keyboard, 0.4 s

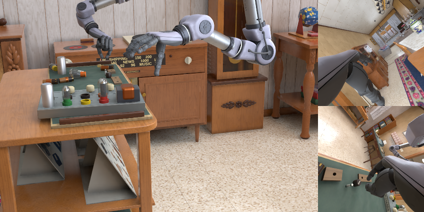R -271 463 2219, -2 90 -43, 92 -15 -36, 0, tips 16 35 123, 21 57 124, 5 44 74, -11 40 66, -27 38 59. L -58 324 1430, -50 80 -32, 73 59 34, 96, tips 15 12 123, 26 -105 124, 5 -106 125, -16 -106 122, -40 -102 103. Base. Camera 573, -1 31 95, 100 2 0

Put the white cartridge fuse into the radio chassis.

R> d1 f17 w4 z7
